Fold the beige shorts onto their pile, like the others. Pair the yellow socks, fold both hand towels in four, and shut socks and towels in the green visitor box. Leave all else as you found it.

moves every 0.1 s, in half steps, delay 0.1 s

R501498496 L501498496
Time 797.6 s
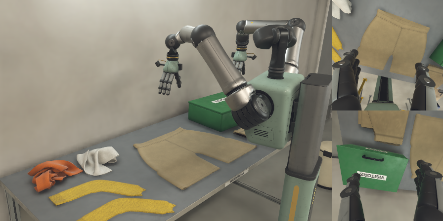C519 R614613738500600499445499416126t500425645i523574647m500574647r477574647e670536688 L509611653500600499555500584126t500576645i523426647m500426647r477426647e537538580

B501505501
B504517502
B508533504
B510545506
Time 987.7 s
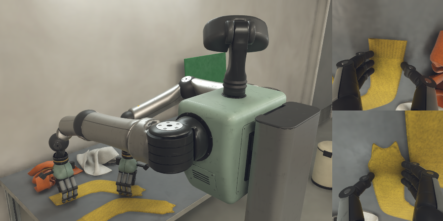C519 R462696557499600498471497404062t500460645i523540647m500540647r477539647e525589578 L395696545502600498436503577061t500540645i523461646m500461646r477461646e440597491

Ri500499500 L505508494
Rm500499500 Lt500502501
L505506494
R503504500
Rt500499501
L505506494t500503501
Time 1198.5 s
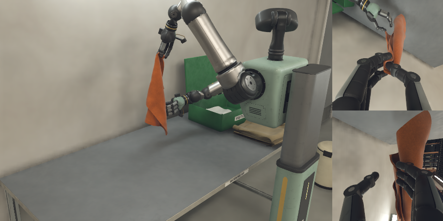C519 R496655698416519450551499414040t500471645i523528647m500528647r477528647e626603727 L496573681473593526465516408001t500504642i523500643m500486648r477498644e528516589

hold
hold
hold
R504498498
hold
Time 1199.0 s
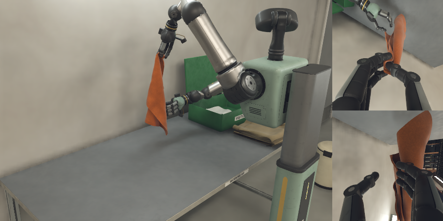C519 R496655698416520450551499414040t500471645i523528647m500528647r477528647e626603727 L496573681473593526465516408001t500504642i523500643m500486648r477498644e528516589

R503498500
hold
hold
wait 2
R498498493
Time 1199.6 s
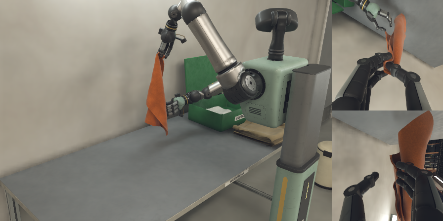C519 R497655698416520450551500414040t500471645i523528647m500528647r477528647e626603727 L496573681473593526465516408001t500504642i523500643m500486648r477498644e528516589

R495500490
R491504483
R487506479
R482508475501500501500
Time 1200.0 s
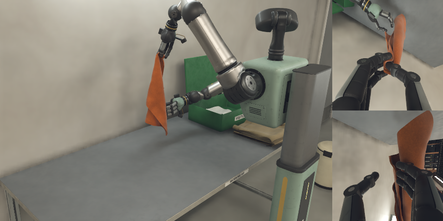C519 R494656695416519450551500414040t500471645i523528647m500528647r477528647e624604726 L496573681473593526465516408001t500504642i523500643m500486648r477498644e528516589

R482508475
R482506475
R482504478
R482502481e473508485
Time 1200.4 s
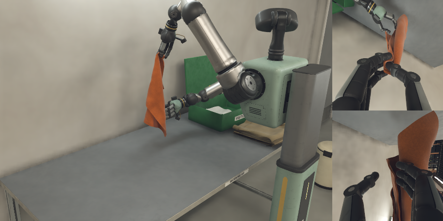C519 R490658690415519450551500414040t500471645i523528647m500528647r477528647e620606724 L496573681473593526465516408001t500504642i523500643m500486648r477498644e528516589

R484500482e474504487
R483500484
R480502484
R480500486
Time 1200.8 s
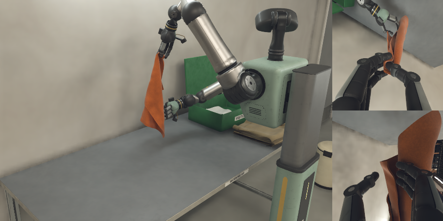C519 R486659687415519450551500414040t500471645i523528647m500528647r477528647e616607721 L496573681473593526465516408001t500504642i523500643m500486648r477498644e528516589

R481500488
R484500491
R487500491
R490498493
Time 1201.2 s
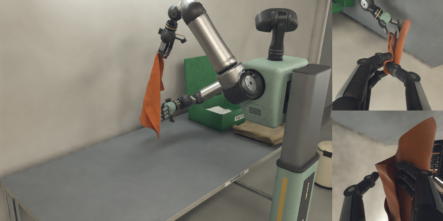C519 R482659685415519450551500414040t500471645i523528647m500528647r477528647e612608719 L496573681473593526465516408001t500504642i523500643m500486648r477498644e528516589

R493498496
hold
hold
hold
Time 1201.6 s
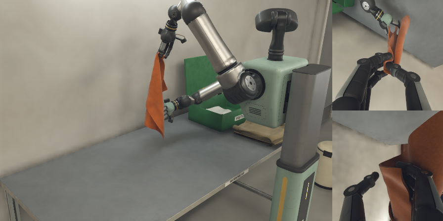C519 R481659685415519450551500414040t500471645i523528647m500528647r477528647e611608718 L496573681473593526465516408001t500504642i523500643m500486648r477498644e528516589

hold
hold
hold
hold
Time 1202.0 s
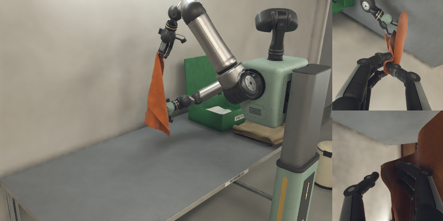C519 R481659685415519450551500414040t500471645i523528647m500528647r477528647e611608718 L496573681473593526465516408001t500504642i523500643m500486648r477498644e528516589

hold
hold
hold
hold
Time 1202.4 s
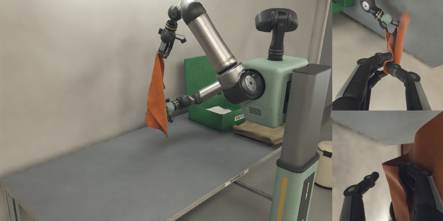C519 R481659685415519450551500414040t500471645i523528647m500528647r477528647e611608718 L496573681473593526465516408001t500504642i523500643m500486648r477498644e528516589

hold
hold
hold
hold
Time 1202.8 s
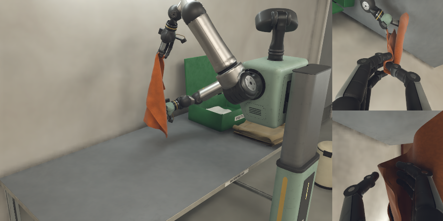C519 R481659685415519450551500414040t500471645i523528647m500528647r477528647e611608718 L496573681473593526465516408001t500504642i523500643m500486648r477498644e528516589

hold
hold
hold
hold
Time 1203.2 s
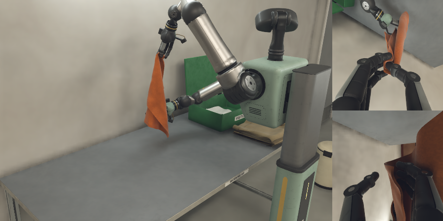C519 R481659685415519450551500414040t500471645i523528647m500528647r477528647e611608718 L496573681473593526465516408001t500504642i523500643m500486648r477498644e528516589

hold
hold
hold
hold
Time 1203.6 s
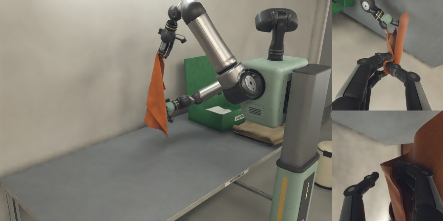C519 R481659685415519450551500414040t500471645i523528647m500528647r477528647e611608718 L496573681473593526465516408001t500504642i523500643m500486648r477498644e528516589

hold
hold
hold
hold
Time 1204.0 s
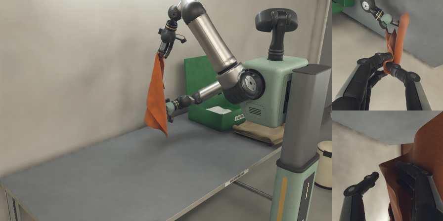C519 R481659685415519450551500414040t500471645i523528647m500528647r477528647e611608718 L496573681473593526465516408001t500504642i523500643m500486648r477498644e528516589

hold
Ri500499500m500499500r500499500
Rt500504499i500498499m500497499r500497499
Rt500501500i500499500m500499500r500498500
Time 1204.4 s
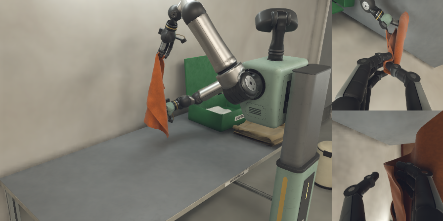C519 R481659685415519450551500414039t500471645i523527647m500528647r477527647e611608718 L496573681473593526465516408001t500504642i523500643m500486648r477498644e528516589

Rt500502500i500499500m500498500
Rt500506499i500497500m500497500r500497500
Rt500502500i500498500m500498500
Ri500499500r500498500
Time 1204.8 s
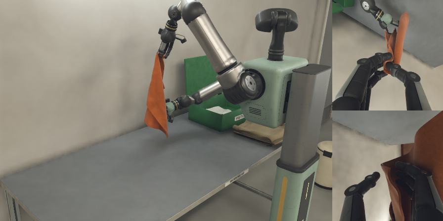C519 R481659685415519450551500414033t500475644i523525646m500525647r477524647e611608718 L496573681473593526465516408001t500504642i523500643m500486648r477498644e528516589

Rt500506499i500496499m500496499r500495499
Rt500501500i500498500m500498500r500498500
R504498498t500500501i500500501m500499500r500499500
Rt500504500i500498500m500498500r500497500
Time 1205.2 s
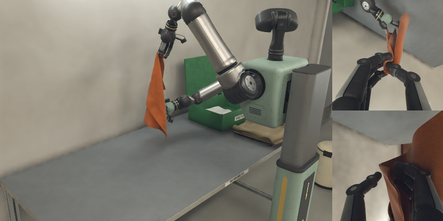C519 R481659685415519450551500414029t500477644i523523646m500523646r477521646e611608718 L496573681473593526465516408001t500504642i523500643m500486648r477498644e528516589

Rt500501500i500498500m500498500r500499500
Rt500503500r500498500
Rt500507498i500495499m500496499r500496499
Rt500501500i500498500m500498500r500498500
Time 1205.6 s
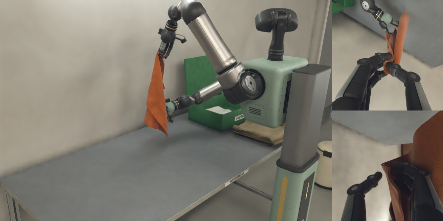C519 R481659685415519450551500414024t500479644i523521646m500521646r477519646e612608718 L496573681473593526465516408001t500504642i523500643m500486648r477498644e528516589

Ri500499500m500500501r500499500
R504498498t500503500i500499500m500499500r500499500
R504498498499498501500t500500501m500499500r500499500
R504498498t500503501i500496500m500495500r500496500
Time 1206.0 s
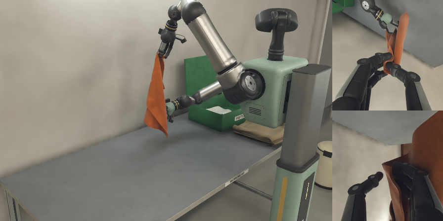C519 R481659685416519450551500414020t500482644i523519646m500520646r477518646e612608718 L496573681473593526465516408001t500504642i523500643m500486648r477498644e528516589

R504498498500500500500t500503500
Rt500504500i500496500m500496500r500496500
Ri500496500m500496500
R503498497t500505498i500498499m500497499
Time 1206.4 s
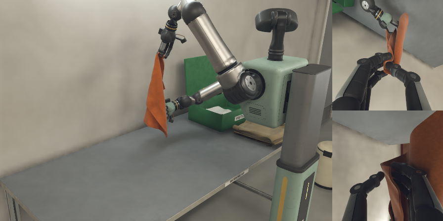C519 R482659685416519450551500414013t500485645i523515646m500515647r477514646e612608719 L496573681473593526465516408001t500504642i523500643m500486648r477498644e528516589

Rt500510496i500495498m500495498r500495498
Rt500514494i500494498m500493497r500493498
hold
Ri500496499m500495499
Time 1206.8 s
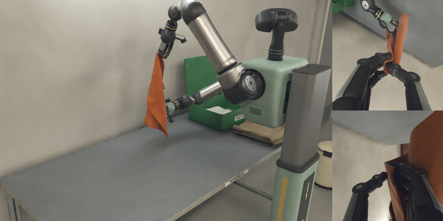C519 R482659685416519450551500414002t500493642i523510644m500512645r477508645e612608719 L496573681473593526465516408001t500504642i523500643m500486648r477498644e528516589

Rm500494499r500497499
Rt500507497i500498500
Rt500507497i500498500m500493498
Rt500507497
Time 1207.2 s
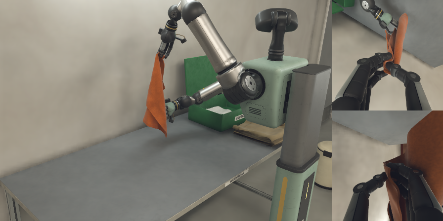C519 R482659685416519450551500414001t500494641i523507644m500512646r477506644e612608719 L496573681473593526465516408001t500504642i523500643m500486648r477498644e528516589

Rt500507497m500492498r500498500
Ri500499500
Rt500507497
Rt500508497i500499500m500491497
Ri500499500
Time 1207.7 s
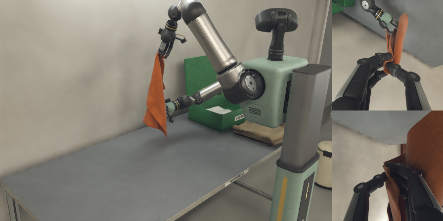C519 R482659685416519450551500414001t500494642i523506644m500513647r477505644e612608719 L496573681473593526465516408001t500504642i523500643m500486648r477498644e528516589

Rr500498500
Ri500498500m500490497
Rt500508496r500498499
R504498498r500498499 L503498497
R506498500503498497500t500509496m500489496r500498499 L503498494500502500500
R510496501505498494500 L501498490499502499500
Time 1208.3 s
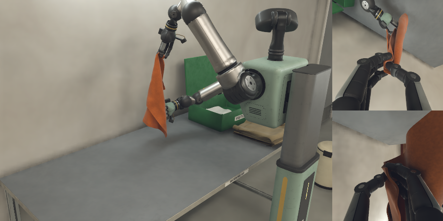C519 R482660685416519450551500414000t500495642i523504644m500513647r477503644e612608719 L496574681473593526465516408001t500504642i523500643m500486648r477498644e528516588

R517494502505498494500 L498498484499502499500
R524494503505500491500 L498498479500504497500
R528492505505500491500i500499500 L499498475500504497500
R531492505507498490500m500488496 L499498472499504499500
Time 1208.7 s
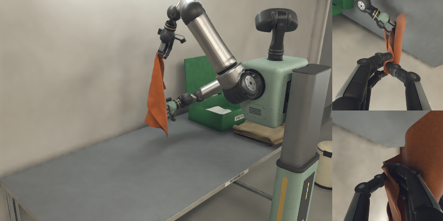C519 R486659686417526450552501415000t500495642i523504644m500513647r477503644e615602722 L495574678476593526463516409001t500504642i523500643m500486648r477498644e526516585

R533492506508496491500 L498500470497504497500
R536492506508496491500 L496500469498506496500
R537492507507498490500r500498500e517460514 L495500468498506496500
R536490506507498490500 L496500466498504496500
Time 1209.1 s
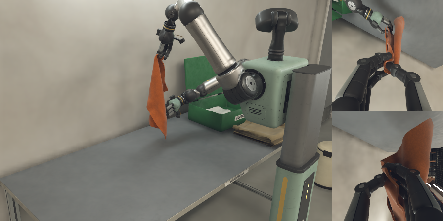C519 R493658687420534450554502416000t500495642i523503644m500513647r477503644e620594726 L494574672479594526459516410001t500504642i523500643m500486648r477498644e523516579

R535490503508498488500 L498500468497504497500
R537492505508498488500t500509495 L496500469497504497500
R537488505508496488500i500499499 L498500470497506497500
R537488505508496488500 L496504469498506496500
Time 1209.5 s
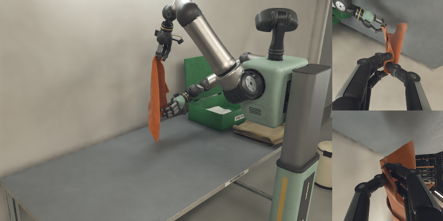C519 R501657689424543452555503416000t500495642i523503644m500513647r477502644e624586728 L493574665482595525457515411001t500504642i523500643m500486648r477498644e522517574

R537486505509496487500 L498508468498506496500
R538484503509496487500 L496510466498506496500
R540480504509498487500 L496510466498506496500
R541482503511498486500e521466504 L497512465497506497500e492506476
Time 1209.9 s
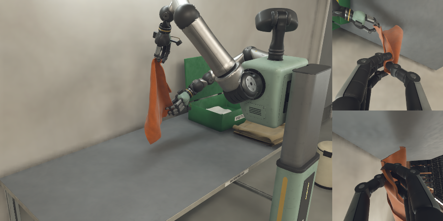C519 R509654690430553453557503418000t500495642i523502643m500513647r477502644e629577730 L492576659487596525453516413000t500504642i523500643m500486648r477498644e519519567

R543480504511496486500e521470504 L497514465497506497500e494506478
R542480502509496487500 L499516466498506496500e489510479
R540480502509496487500t500509496 L498518468498506496500e487512479
R538480500511496486500 L499518469498508496500
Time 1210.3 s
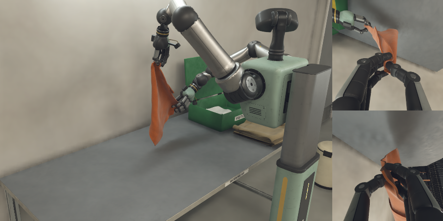C519 R518650691436564456559504419000t500495642i523502643m500513647r477502644e634569730 L492580652490597524449516415000t500504642i523500643m500486648r477498644e517521561

R541478500511496486500 L499520469497508494500
R542480499511496486500 L500520467497506494500
R541478500511498486500 L500524467497506497500
R540476499509498484500 L499526469497508497500
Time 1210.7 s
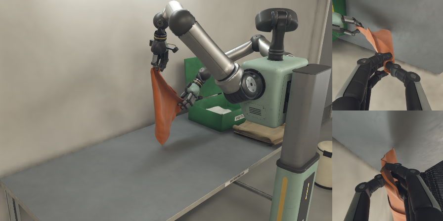C519 R527647692445573461562504421000t500496643i523502643m500514648r477502644e637560729 L491585645495597523446517418000t500504642i523500643m500486648r477498644e514524555

R541474497509496484500r500498499 L502530469497508494500
R539476496512496484500e508470491 L500530470497506494500
R537476496512496484500e507476493 L502530472498506496500
R535476495511496486500 L505530474498506496500
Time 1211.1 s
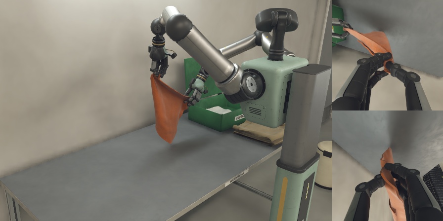C519 R535642692454582466564504423000t500496643i523502643m500514648r477502644e640553727 L491592639500598521442517421000t500504642i523500643m500486648r477498644e511528550

R534476493509496487500 L505530477497506497500
R531476491509496487500 L506532479497506497500
R528476491509498487500 L508530480498506496500e493512490
R529476489509498487500 L509532481498506496500
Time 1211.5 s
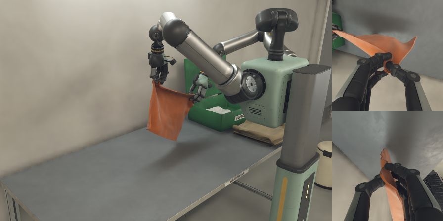C519 R542637691463589472566503425000t500496643i523502643m500514648r477502644e640546724 L492599634504598520439518423000t500504642i523500643m500486648r477498644e509531547

R531476488509496487500 L511534483498506496500
R529476486509496487500 L512536481498506496500
R528474488509498487500 L511538483498506496500
R528474488509498487500 L511538483497506497500
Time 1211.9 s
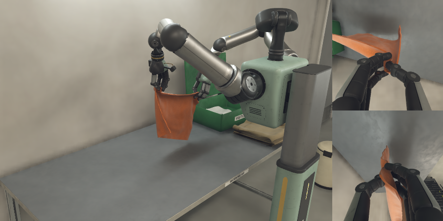C519 R548632689472593478567502426000t500496643i523502643m500514648r477502644e640539720 L494607631508598518436519426000t500504642i523500643m500486648r477498644e506536544

R528476488508498488500 L512536484497506497500
R526476486508498488500 L511534486498506496500
R525478488508496488500 L509532487498506496500
R521480489508496488500 L509528487e484526499
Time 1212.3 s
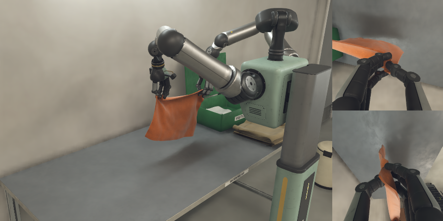C519 R554627686481597484569501427000t500496642i523502643m500514648r477502644e639533715 L496615627512598516433520428000t500504642i523500643m500486648r477498644e504540542

R517484491507498490500 L510524490499504499500
R514486494505498491500 L507518493500504497500
R513490495504498493500 L505512494500504497500
R508494497504500496500 L504506496499504499500
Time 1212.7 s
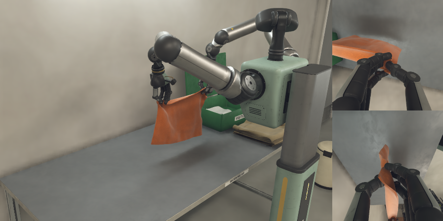C519 R557624685488599488570500429000t500496642i523502643m500514648r477502644e637529711 L497620626514598515431521430000t500504642i523500643m500486648r477498644e502544541

R504496498503500497500
hold
L503498500
hold
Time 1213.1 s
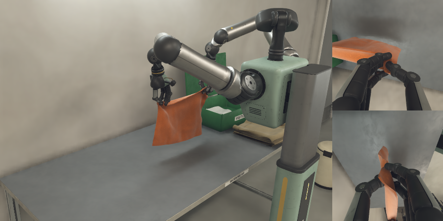C519 R557624685490599490570500429000t500496642i523502643m500514648r477502644e636528710 L497621625515598515430521431000t500504642i523500643m500486648r477498644e502544541

hold
hold
hold
hold
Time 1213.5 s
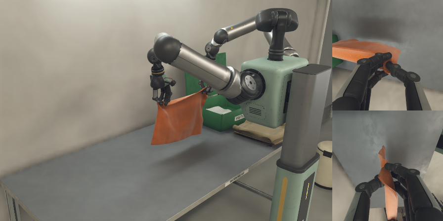C519 R557624685490599490570500429000t500496642i523502643m500514648r477502644e636528710 L497621625515598515430521431000t500504642i523500643m500486648r477498644e502544541

hold
hold
hold
hold
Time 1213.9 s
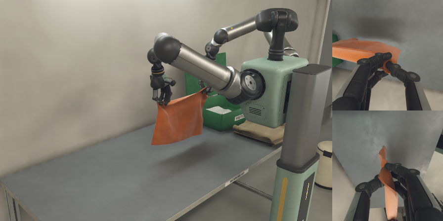C519 R557624685490599490570500429000t500496642i523502643m500514648r477502644e636528710 L497621625515598515430521431000t500504642i523500643m500486648r477498644e502544541

hold
hold
hold
hold
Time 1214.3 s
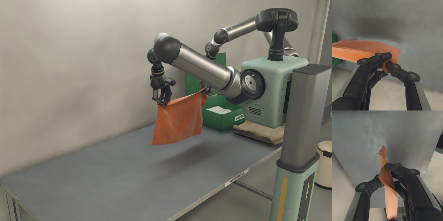C519 R557624685490599490570500429000t500496642i523502643m500514648r477502644e636528710 L497621625515598515430521431000t500504642i523500643m500486648r477498644e502544541

hold
hold
hold
hold
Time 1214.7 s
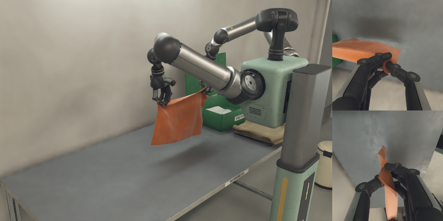C519 R557624685490599490570500429000t500496642i523502643m500514648r477502644e636528710 L497621625515598515430521431000t500504642i523500643m500486648r477498644e502544541

hold
hold
hold
hold
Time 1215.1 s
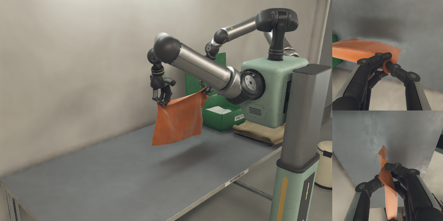C519 R557624685490599490570500429000t500496642i523502643m500514648r477502644e636528710 L497621625515598515430521431000t500504642i523500643m500486648r477498644e502544541

R504504501 L501504501
R503512503 L501510501
R499520504e489506500 L499518504
R496524507 L497524506
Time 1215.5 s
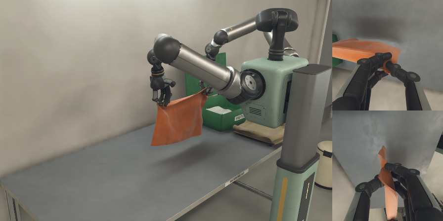C519 R557626685490599490570499429000t500496642i523502643m500514648r477502644e635529711 L497624626515598515430521431000t500504642i523500643m500486648r477498644e501545542

R496526507 L496526507
R496524507 L495524509
R495522511 L493520510
R492518514 L492516512
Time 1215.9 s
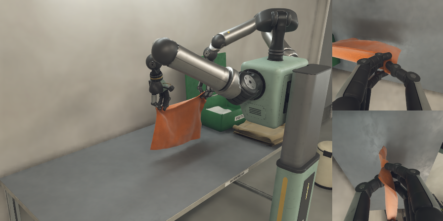C519 R555632687490599490570499429000t500496642i523502643m500514648r477502644e632532712 L495629628515598514430521431000t500504642i523500643m500486648r477498644e499546545

R489516514 L486514515e485518522
R485514519 L484514517e487516526
R481514523 L481516520
R480514525 L480514525
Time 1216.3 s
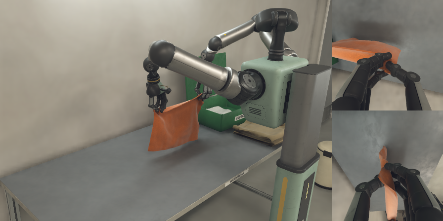C519 R551636691491599490570499429000t500496642i523502643m500514648r477502644e629534712 L491633632515598514430521431000t500504642i523500643m500486648r477498644e497549549

R478512526 L478512526
R478514526 L477512528
R477514528 L477512528
R475514529 L475514526e488518539
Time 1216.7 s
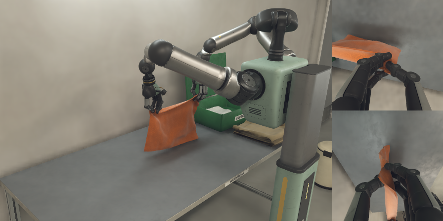C519 R545639697491599489570499429000t500496642i523502643m500514648r477502644e624537712 L485636638515598514430521431000t500504642i523500643m500486648r477498644e496549556

R475514529501500501500 L475514526
R478514526 L477514525
R481516526e476528508 L480514525
R482518525e476532508 L481516523
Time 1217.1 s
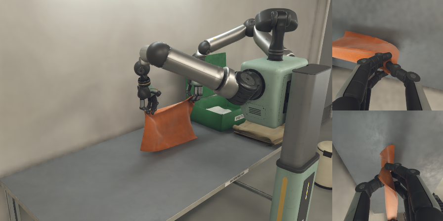C519 R540642702490599490570500429000t500496642i523502643m500514648r477502644e619541713 L480640643515598515430521431000t500504642i523500643m500486648r477498644e494552564

R482520525 L481518523
R482520522 L482520522
R482522522e473532502 L481524520e493524537
R481526523e475540506 L479526522e493532537
